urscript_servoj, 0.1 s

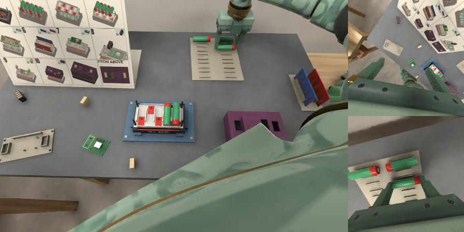R joints 71 63 -71 77 -131 100 11, 497 -472 26, 0 0 -100, -49 -87 0, 69. L joints 125 33 -97 86 157 -124 97, 492 174 318, 0 0 -100, 0 -100 0, 110. Torso joints 356. Base. Head -29 62. Camera 116 -31 473, 41 -23 -88, -48 -88 0
servoj([1.2357, 1.1000, -1.2467, 1.3450, -2.2840, 1.7533, 0.1881]) # right
rq_move(94) # right
servoj([2.1778, 0.5707, -1.6987, 1.5030, 2.7401, -2.1699, 1.7004]) # left
rq_move(0) # left
set_torso([0.356])
set_base([0.000, 0.000, 0.0000])
set_head([-0.5013, 1.0826])

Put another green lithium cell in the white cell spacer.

servoj([1.2513, 1.1074, -1.2485, 1.3586, -2.2886, 1.7740, 0.1853]) # right
rq_move(111) # right
servoj([2.1781, 0.5715, -1.6986, 1.5041, 2.7403, -2.1698, 1.7006]) # left
set_base([0.000, 0.000, -0.0002])
